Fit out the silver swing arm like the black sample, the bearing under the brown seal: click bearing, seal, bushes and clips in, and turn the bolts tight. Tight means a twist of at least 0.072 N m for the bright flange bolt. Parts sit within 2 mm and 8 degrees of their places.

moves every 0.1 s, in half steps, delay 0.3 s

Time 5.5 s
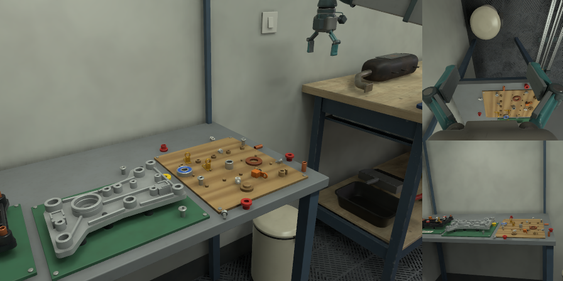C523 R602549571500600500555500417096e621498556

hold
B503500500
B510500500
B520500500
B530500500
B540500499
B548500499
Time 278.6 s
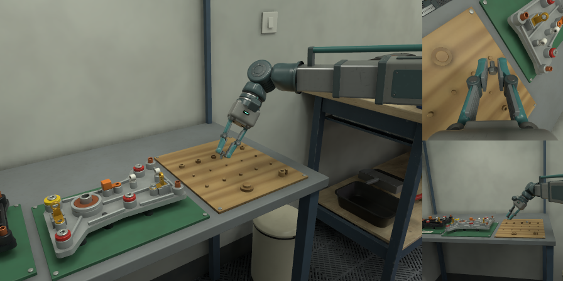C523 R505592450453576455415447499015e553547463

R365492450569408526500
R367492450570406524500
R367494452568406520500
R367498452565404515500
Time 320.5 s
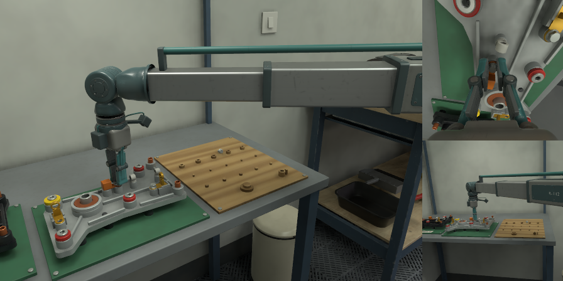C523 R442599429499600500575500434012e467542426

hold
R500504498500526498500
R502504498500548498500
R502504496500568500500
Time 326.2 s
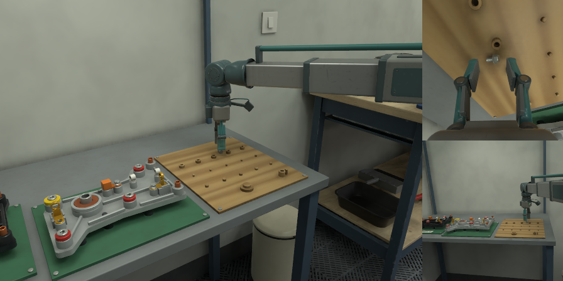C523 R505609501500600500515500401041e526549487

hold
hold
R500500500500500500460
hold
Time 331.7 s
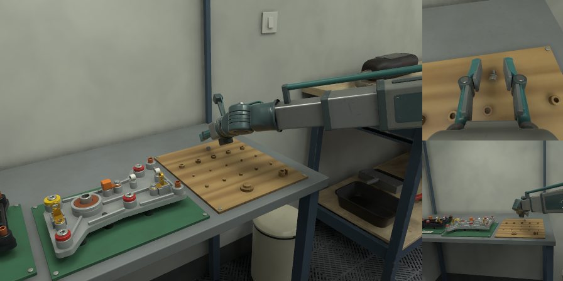C523 R496603505461550577589500545033e541569452

R500524502500506502500
R498542502500508502500
R498550500
R500544500500504500500
R500530500
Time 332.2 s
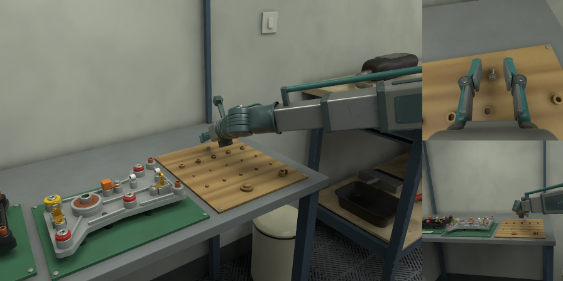C523 R496606506462550578590500544033e540570452

hold
hold
hold
R500500500500500500467
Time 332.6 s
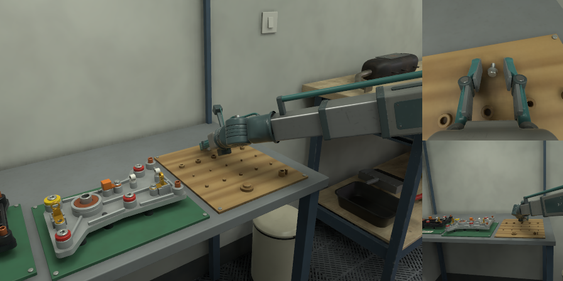C523 R496612506464550579591501541033e539577451

hold
hold
hold
hold
hold
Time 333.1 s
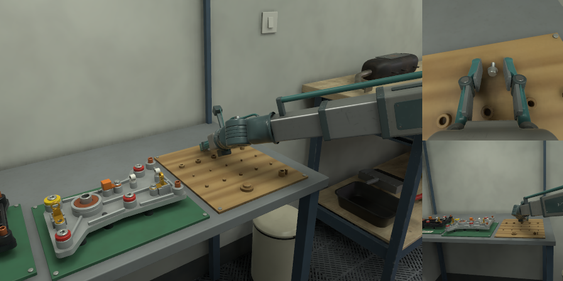C523 R496612506464550579591500541029e539577451

hold
hold
hold
hold
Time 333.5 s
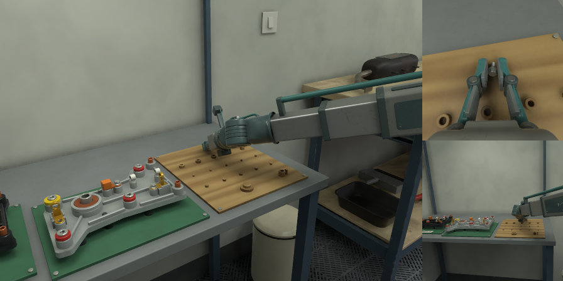C523 R496612506464550579591500541014e539577451

R500488500
R498470496
R493438487495504506500
R483414470489510511500
R463406439475520525500
R442416409462530536500
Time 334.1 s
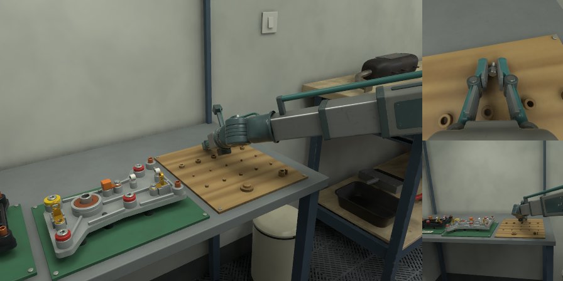C523 R496611506464550579591501541014e539576451

R427440385451538545500
R416464370444544550500
R413482363442550550500
R412492359440554547500
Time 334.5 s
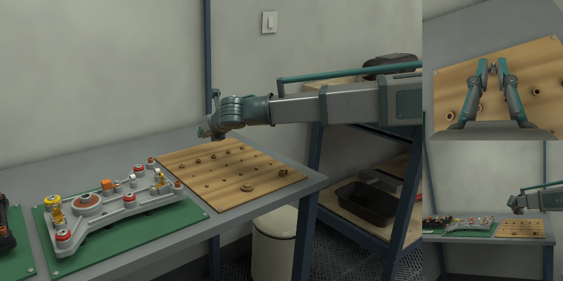C523 R491597498465555576594515532014e534562446

R412494359440558546500
R412496359441560544500
R412494359443562542500
R412494359443564538500
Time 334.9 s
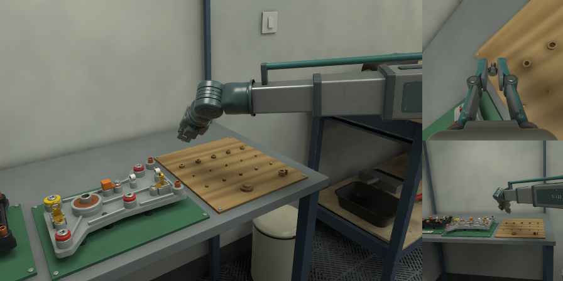C523 R477592476467568566589546497014e520551433

R412496359444568536500
R412494359444570532500
R412494359444572528500
R412494359445572526500
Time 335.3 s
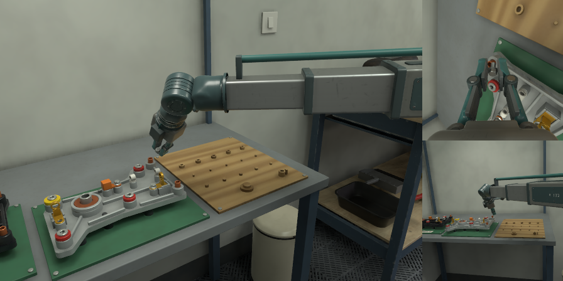C523 R463591453470579553567557452014e505545420

R412494359447574522500
R412494359447576520500
R412496359448578516500
R413500359450578512500
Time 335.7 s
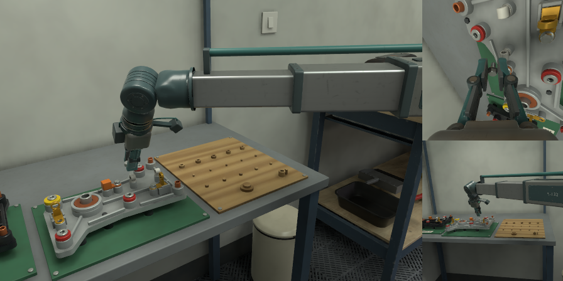C523 R448591430473589538530545416014e488540407

R418512370455574509500
R428524387459566505500
R449534420471548503500
R471536452482528500500
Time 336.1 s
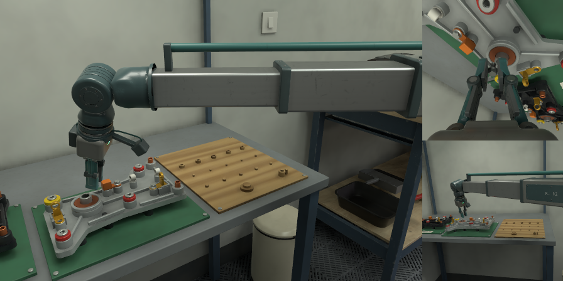C523 R432590404478595520481516403014e467536392

R488526479
hold
R498504498498502502500
hold
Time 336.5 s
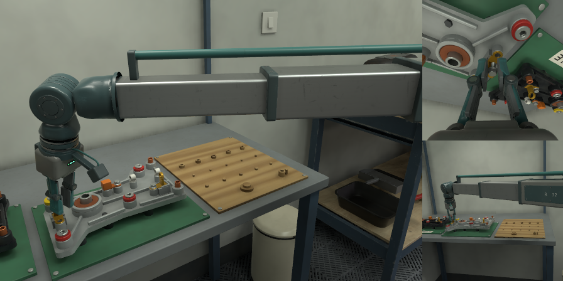C523 R424594392480597511457502410014e460539387

hold
hold
R502508500500498498500
R502514500
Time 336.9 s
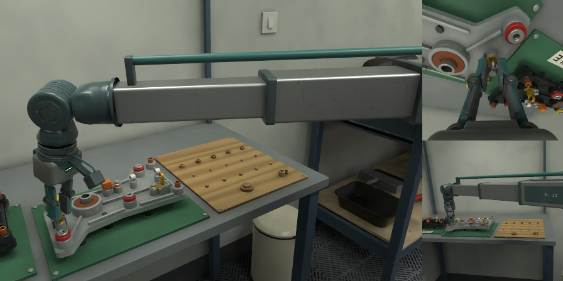C523 R423596391480597510455500411014e459540387

R502522498
R502522500
R500516500
hold
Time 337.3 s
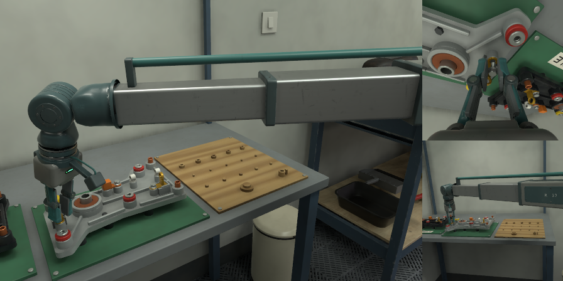C523 R423598391480598510456500410014e459541387

R500504500
hold
hold
hold
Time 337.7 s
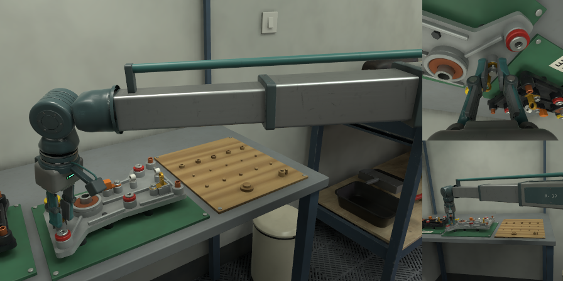C523 R423600391481598510456500410014e459544387

R500498500500500500511
hold
hold
hold
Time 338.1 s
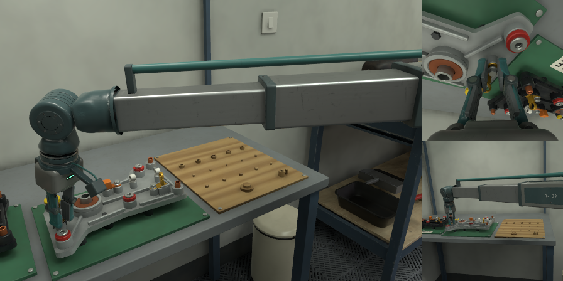C523 R423600391481598510456500410014e459544387

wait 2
R500494500
R500480500
R500464500502486498500
R500452500507458493500
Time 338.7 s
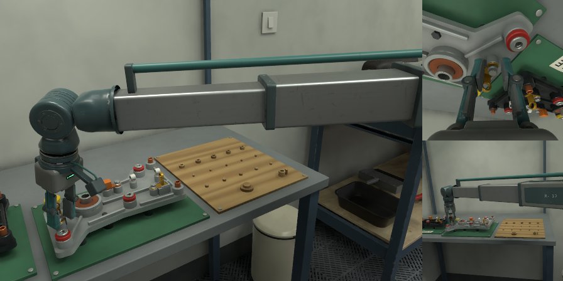C523 R423600391481598510456500410026e459544387

R498456500511428489500
R498470502514406485500
R498486502516392484500
R498496502516386484500
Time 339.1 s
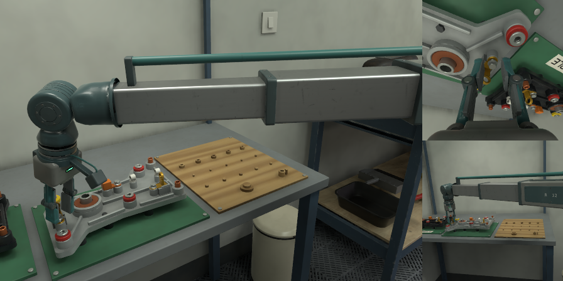C523 R423594391481598509467503405026e459538387

R496498500514384483474
R496500500512384483500
R498500500512382485500
R498502500510382485500
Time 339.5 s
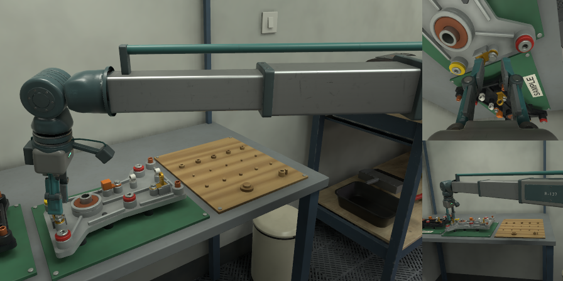C523 R423592391485599507527511404026e456536388

R498502500510382487500
R496502502508382487500
R496502502505382489500
R498502502505382489500
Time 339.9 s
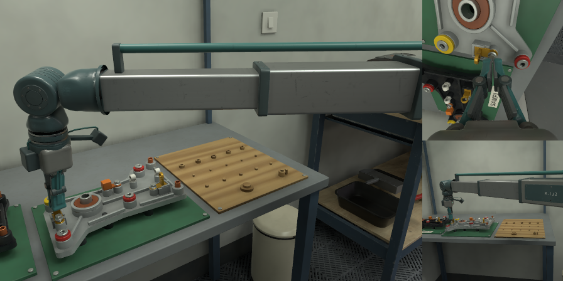C523 R423592391489599506575512435000e454536389

R498502502503382488500
R498502500503380488500
R498502502501382490500
R498502502499388492500
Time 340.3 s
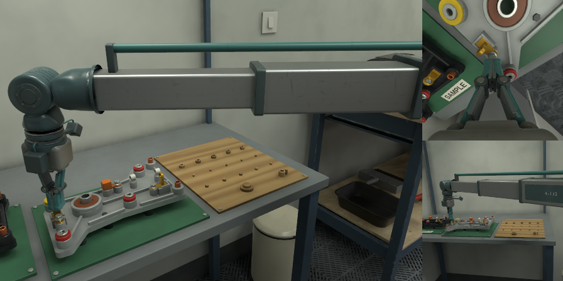C523 R422592391493600503600507496000e451536390

R498500502499404494500
R498500500499426494500
R500500500498452496500
hold
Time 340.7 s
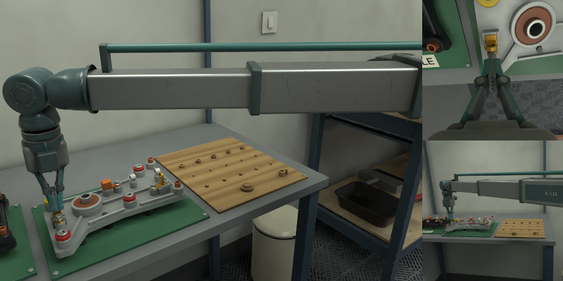C523 R422592391498600501581501558000e448536391

R500500500500490500500
hold
hold
hold
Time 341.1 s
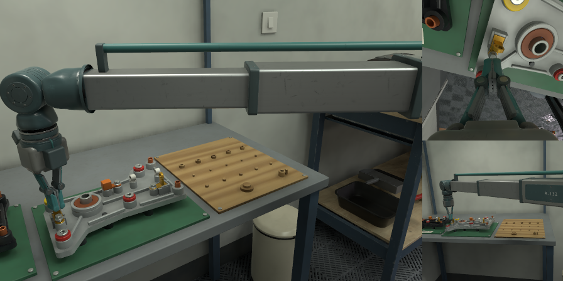C523 R422592391500600500557500582000e447536392

R500508500
R500516500
R500524500
R498526500
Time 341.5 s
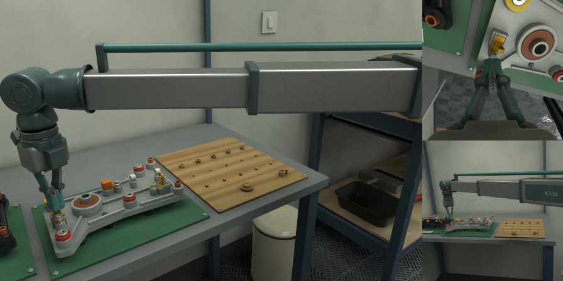C523 R422593391500600500556500583000e447536392

R500524500
R500518500500508500500
R500510500500546500500
R500506500500590500500
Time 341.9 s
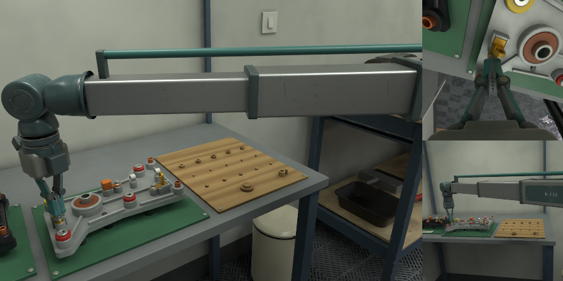C523 R421596391500600500556500583000e447538392

R500506500498626500500
R500506500498642500500
R502506500500648498500
R502506500500650498500
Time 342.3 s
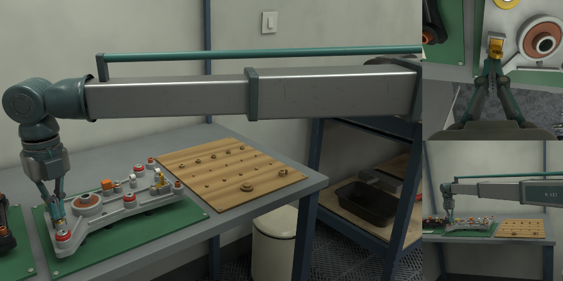C523 R421597391500600500577500563000e446540392

R502506500500650498500
R502506500500650500500
R502506500500650500500
R504506500500650500500
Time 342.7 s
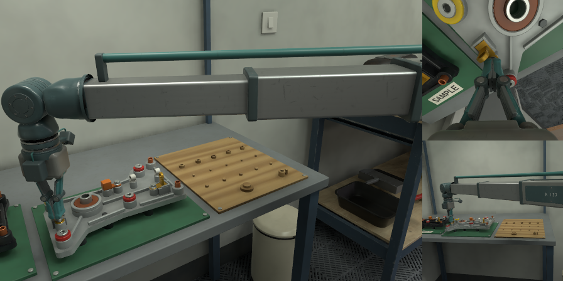C523 R421597391500600500599500487000e446540392

R504506500500650500500
R502506498500648500500
R502506498500648498500
R502506498498650498500
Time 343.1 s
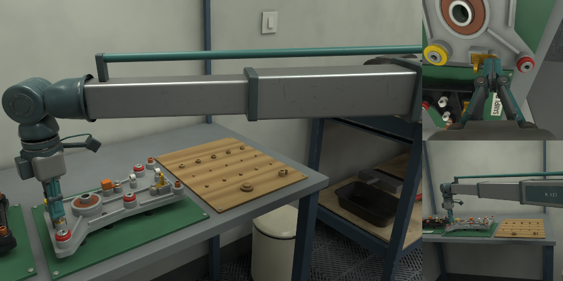C523 R421597392500600500557500418000e446540392

R502506498498650500500
R502506498500650500500
R502506498500650500500
R502508498500650500500
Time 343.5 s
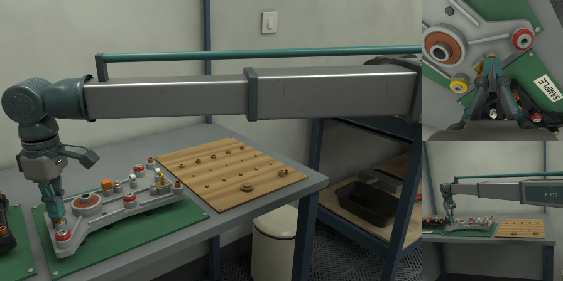C523 R421597392500600500477500403000e446540392

R502508498498650500500
R502506498498648500500
R502506498498648500500
R504508498498650498500
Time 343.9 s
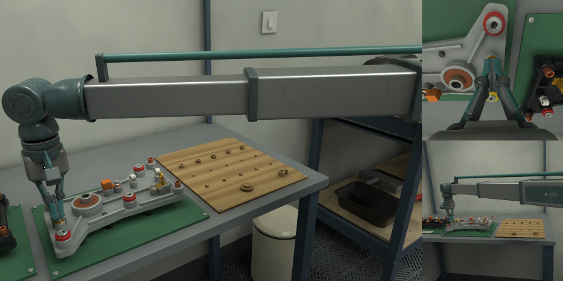C523 R421597392500600501413500451000e446540392

R504508498500650498500
R502508498500650498500
R502508498500650500500
R502508498500642500500
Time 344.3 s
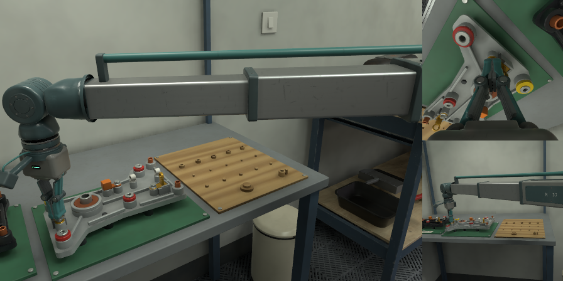C523 R421597392500600500405500532000e446540392

R502506498500602500500
R502508498500558498500
hold
hold
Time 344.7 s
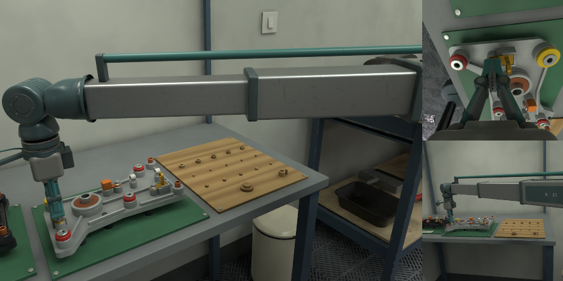C523 R421597392500600500464500593000e446540392

hold
hold
R502502496498500500500
R502498496498492500500
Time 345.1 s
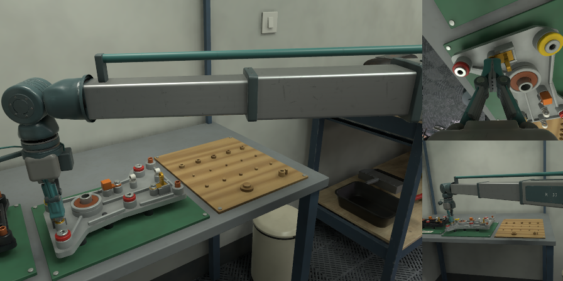C523 R421597392500600501473500596000e446540392

R502496496498450500500
R502496498500402500500
R500496500500366500500
R500498502500350500500
R500500500500344500500
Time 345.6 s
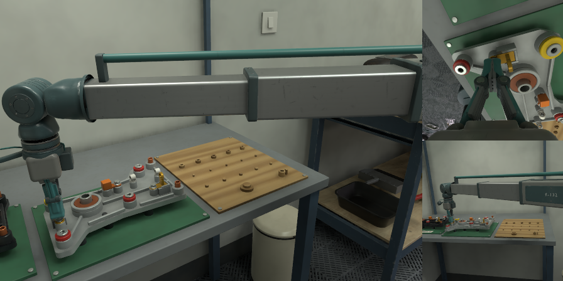C523 R421597391500600500461500592000e446540392

R500500500500342500500
R500500500500342500500
R500500500500342500500
R500500500500342500500
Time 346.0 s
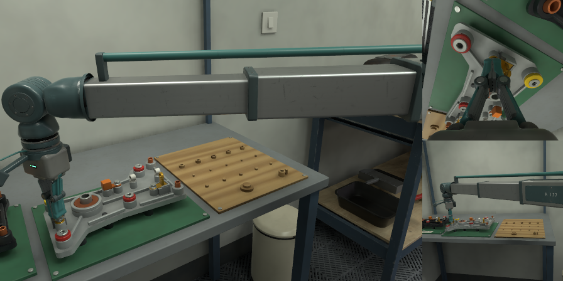C523 R421597391500600500406500533000e446540392

R500500500500340500500
R500500500500340500500
R500500500500340500500
R500500500500342500500
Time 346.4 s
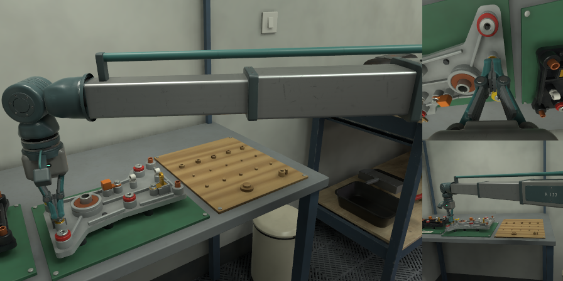C523 R421597391500600500421500438000e446540392

R500500500500342500500
R500502500500342500500
R500502500500342500500
R500500500500342500500
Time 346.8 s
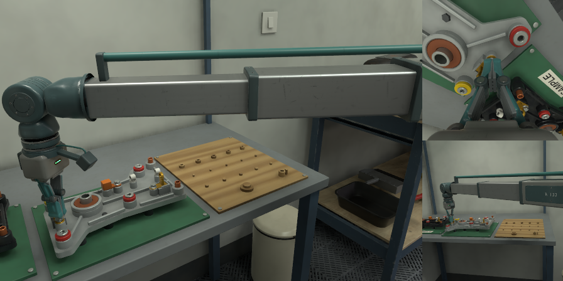C523 R421597391500600500499500400000e446540392

R500500500500342500500
R500500500500340500500
R500500500500340500500
R500500500500340500500
